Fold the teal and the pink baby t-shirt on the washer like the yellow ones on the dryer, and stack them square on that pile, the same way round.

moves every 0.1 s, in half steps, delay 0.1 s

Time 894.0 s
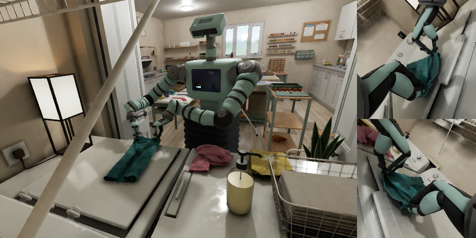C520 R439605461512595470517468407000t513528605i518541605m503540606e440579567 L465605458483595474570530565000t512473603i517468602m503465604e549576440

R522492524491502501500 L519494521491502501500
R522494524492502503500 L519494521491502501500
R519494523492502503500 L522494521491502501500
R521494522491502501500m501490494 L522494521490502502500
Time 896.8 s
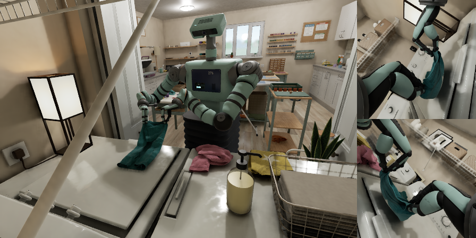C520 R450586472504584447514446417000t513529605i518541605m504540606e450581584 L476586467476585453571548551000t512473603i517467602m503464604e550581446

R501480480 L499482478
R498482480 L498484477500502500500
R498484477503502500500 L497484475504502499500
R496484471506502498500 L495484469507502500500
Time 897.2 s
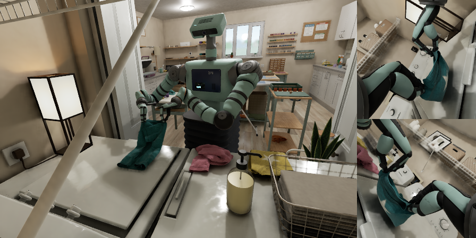C520 R449582467504584445514445418000t513529605i518542605m504540606e447582579 L475582462476585452572548550000t512473603i517467602m503464604e550578441

R494484467506502498500 L494486467506502498500
R493484466507502500500e478496455 L494486463506502498500e504474468
R495484465509502499500e478496452 L494486463509502499500e506470467
R494486463508502497500 L494488460509502499500e509472467
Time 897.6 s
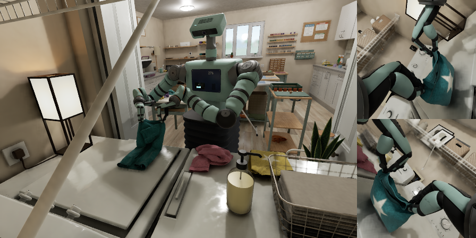C520 R447580460504586450512450414000t513529605i518541605m504540606e442581570 L473580454477587457573545551000t512473603i517468602m503464604e551573435

R492488461506502498500 L493490459506502498500e510472469
R492490461507502500500 L491490460506502498500e509474471
R492490464509502499500 L492492461509502499500e512474475
R492494464508502497500 L492496461509502499500e513476476
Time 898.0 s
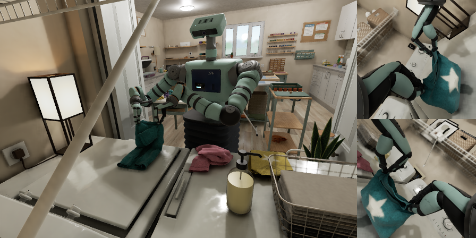C520 R445578451505589455510455411000t513529605i518541605m504540606e438579559 L470578445478590463575540553000t512473603i517467602m503464604e554568429

R493498466508504497500 L492498464508502497500e511476478
R491502467509504499500 L492504464508502497500
R490506468509504499500 L490506465509504499500
R491512470506504498500 L491510467509504499500
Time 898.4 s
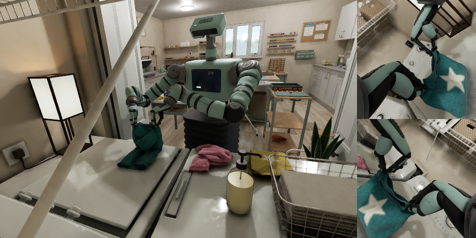C520 R442579444506592461507461408000t513529605i518541605m504540606e436576550 L468579437479593469576535554000t512473603i517467602m503464604e556563424

R493514469506504498500 L491514467506502498500
R491516470508502497500 L491518467506502498500
R492518471508502497500 L493518469509504499500
R492520471507504500500 L491518470509504499500
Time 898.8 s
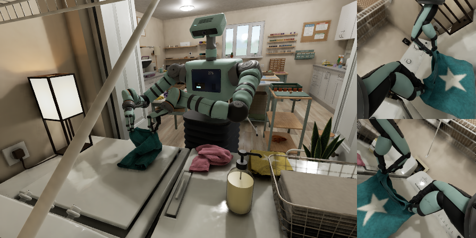C520 R440583437508594466504466406000t513529605i518541605m504540606e435575543 L465583430480595475578531554000t512473603i517467602m503464604e559561421

R492520471507504500500 L493520469506502498500
R492518471506504498500 L494520470506502498500
R492518474506504498500 L492520471506504498500e504490492
R493518473506502498500 L492518471506502498500
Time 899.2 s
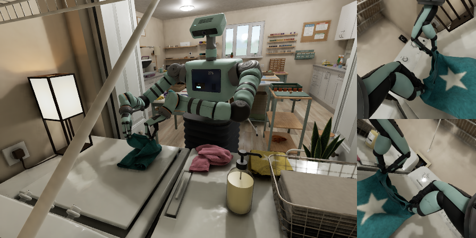C520 R437588430508595471501471404000t513528605i518541605m504540606e436574536 L463589423481596481580526554000t512473603i517468602m503464604e560560420

R493518473504502499500 L494516470504502499500
R494516475503502500500 L495518472504502499500
R494518477 L494520475
R494518477502502499500 L494520477
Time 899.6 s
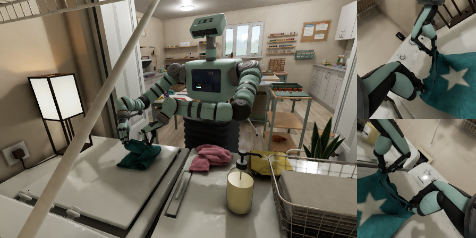C520 R435593424509596474500474403000t513528605i518541605m504540606e438574529 L460593417482597485581523554000t512473603i517468602m503464604e560559419

R495518479 L495518479502502499500
R496518481 L498518480
R496518481501500502500 L498518480
R497516482 L497516482501500502500
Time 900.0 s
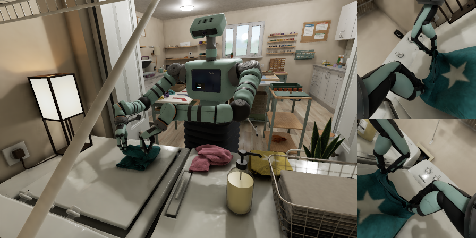C520 R433598420509596475499475403000t513528605i518541605m504540606e440574525 L459598412483597486582522553000t512473603i517468602m503464604e560559419

R498514484502502499500 L496514483
R497512485 L497514485
R496510488 L498512487502500499500
R501504494
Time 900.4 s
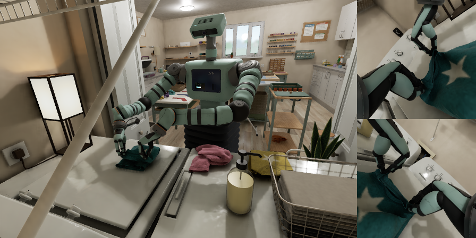C520 R432602416510597476498476403000t513528605i518541605m504540606e441574520 L458602408483598487582522554000t512473603i517468602m503464604e559560420

R502498499
hold
hold
R503498500498500501500 L502498499497500502500t502483494m501505497
R500498497495500503500t502518493i499492496m500498497 L500498497495500503500t502490497i500499500m500497500
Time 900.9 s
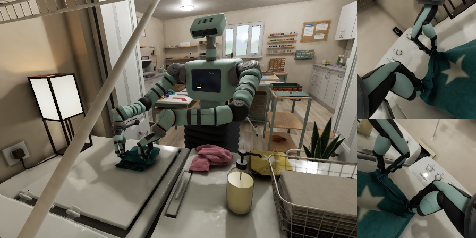C520 R432603415510597476498476403000t513528605i518541605m504540606e442573519 L458603407483598487582521554000t512473603i517468602m503464604e559560420

R499498496492500503500t500501498i500509501m499512500 L502498496492500503500t501502500i501484504m499483502
R501498494492500503500t500488499i500520500m500518500 L501498494491502504500t500511501i501472504m499472503
R501500494491500504500t499485500i499520500m500520500 L500500493491502504500t500513501i501477502m500480500
R501500494489500505500t499486500i499516499m500514499 L500500493491500504500t500510501i500483500m501487499
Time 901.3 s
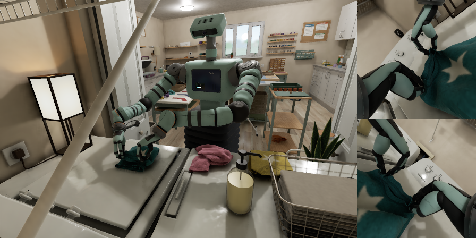C520 R432603414508596472499472404009t513528604i518549606m503550606e443575520 L457603406480596482581526552011t513475603i518453605m502449606e559561421

R501500494489500505500t500494500i500506499m500507499 L499500496488500504500
R500500493489500505500m500502500 L500500493486500505500
R500500493486500505500 L499500491487500506500
R500500493486500505500 L499500491487500506500
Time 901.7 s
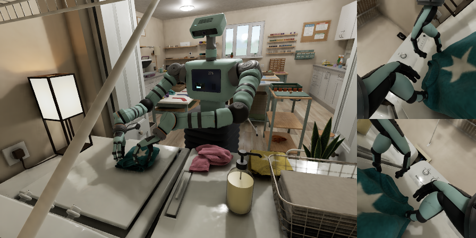C520 R431604412504593464500464407036t513515604i518563605m503564605e444577520 L456604404478594474581533549035t513484604i518437605m503437605e560562421

R500500493487500506500 L500500493486500505500e498502504
R500500493487500506500 L500500493486500505500
R500500493488500504500 L500498493487500506500
R500500493488500504500 L501500494489500505500
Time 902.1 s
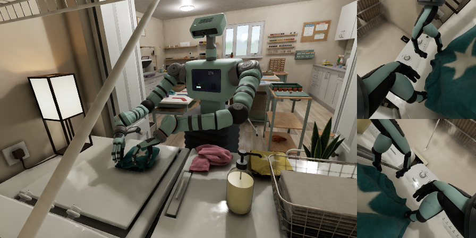C520 R430604410501589455502455411036t513515604i518563605m503564605e446579521 L456604401474590465579541546036t513485604i518437605m503436605e560563422

R500498493491500504500 L501500494491500504500
R501498494491500504500 L501500494491500504500
R502498496492500503500i500500501 L501498494492500503500
R503498498494500502500 L499498496494500502500
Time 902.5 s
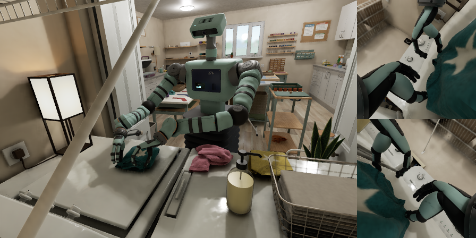C520 R430605408498585448503448415036t513515604i518563605m503564605e447580520 L455605400471586458578547542036t513485604i518437605m503436605e560565423

R503498498 L502498499497500502500
hold
L503496500
hold
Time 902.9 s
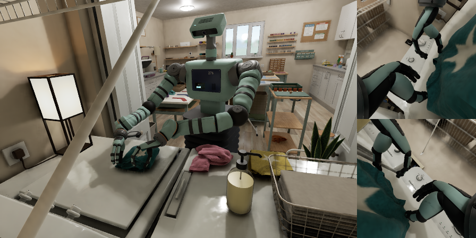C520 R430605407498584446504446416036t513515604i518563606m503564605e448580520 L455605399470584456577549541036t513485604i518437605m503436605e560566424

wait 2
R501490502503500500500t500495500i500505500m500505500 L503490500503500500500t500505500i500495500m500495500
R502482499504500499500t500492500i500508500m500508500 L502482499506500498500t500508500i500492500m500492500
R502478499509500499500t500493500 L503478498508500497500
R502478499510500498500 L505476497510498498500
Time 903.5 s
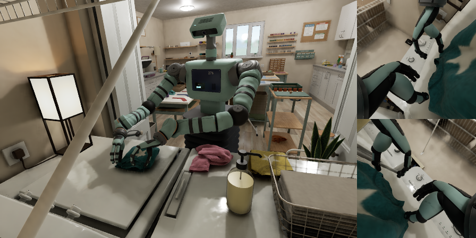C520 R429604407498585447504447415044t513511604i518567606m503568606e447579520 L455603399470586458577548542044t513488604i518432605m503432605e560565423

R502480499510500498500 L503478498513496498500m500499500
R503480500513500498500 L504482499514496495500
R501482502517502500500 L504484502517492493500
R500484503520502501500 L504486502518488490500e482480498
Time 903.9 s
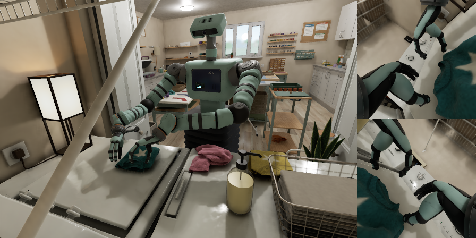C520 R429600406500589455503455411051t513508604i518571606m503571605e445576517 L455600398473590465577541548051t513492604i518429605m503429605e560562421

R501486504522502499500 L505488504518486490500e478480501
R502488506523502498500 L505488504519486489500
R503488508522502499500 L505488507519486489500
R504490509522502499500 L507490510518486490500
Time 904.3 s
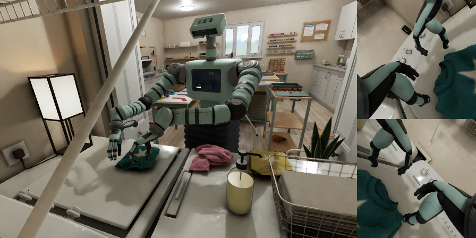C520 R429598407499595470501470405051t513507604i518571606m503571605e443571514 L456598399483596476575528560051t513493604i518429605m503429605e556558421

R502490510522502499500 L507492510518486490500
R502490510519500499500 L507494510516486491500
R502494510517500500500 L507494510514488492500
R502494510516502501500 L507494510513490494500
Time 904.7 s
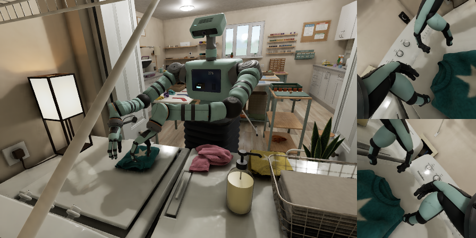C520 R429597410500599485500485401051t513507604i518571606m503571605e442566510 L457597401492599488569514571051t513493604i518429605m503429605e552556423

R502494510513502501500 L506496508511492495500
R502496510510500500500 L506496508509494496500
L505496507505496497500
R502496503502500499500
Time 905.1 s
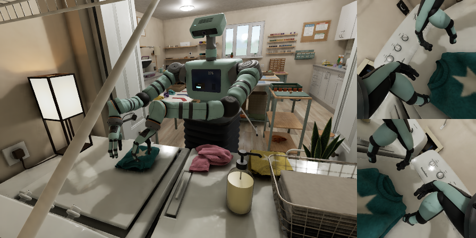C520 R429597412499600495499495400051t513507604i518571606m503571605e441563509 L458597403497600497565504576051t513493604i518429605m503429605e550556424

L503496500
hold
Lt500502500i500498500m500498500
R504498499502500499500 L501496502501498502500
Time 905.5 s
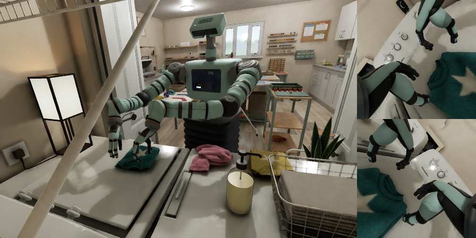C520 R429597412500600496499496400051t513507604i518571606m503571605e441563509 L458597403498600497564503576051t513493604i518429605m503429605e550555424

R504498499503500498500 L501498502503496500500
R504498499503500498500 L501500502503496500500
R503502498503500498500 L501500502506496501500
R505504497505500497500 L501502502506494501500
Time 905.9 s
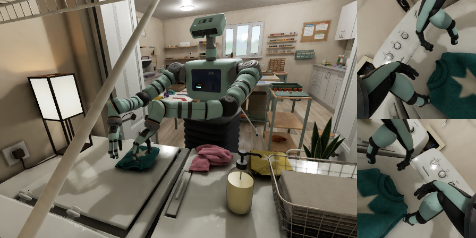C520 R429597412502600498499498400051t513507604i518571606m503571605e442562507 L458597403498600499563502578055t513494604i518427605m503427605e549555425

R506506498507500495500 L500504500506494501500
R504508499507500495500 L500508500507494503500
R503510498505500497500 L500510503507492503500
R503512498507498495500 L501512502507492503500
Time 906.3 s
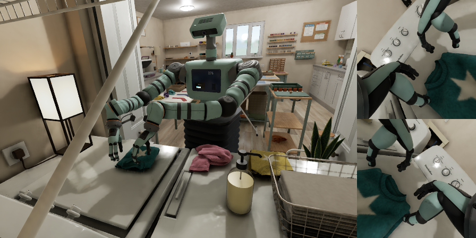C520 R430600411505600503499503400051t513507604i518571606m503571605e443561504 L457599403496600504559499581055t513494604i518427605m503427605e548556426

R504514499505498494500 L501514502508492501500
R503514500507500495500 L503514500507492500500
R503514500505500497500 L503514500506494501500
R504516502503500498500 L503516500504496502500
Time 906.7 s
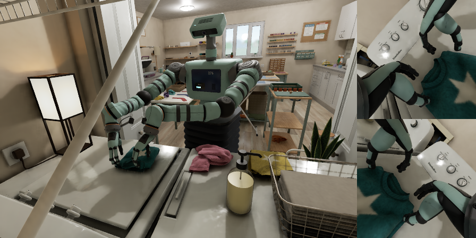C520 R430603411509599508500508400051t513507604i518571606m503571605e446559501 L457603404496599510554494584055t513494604i518427605m503427605e547557427

R502516503 L502518503
R502516503 L502520503
R502516503 L502518503500500500500
R502516503 L504516502
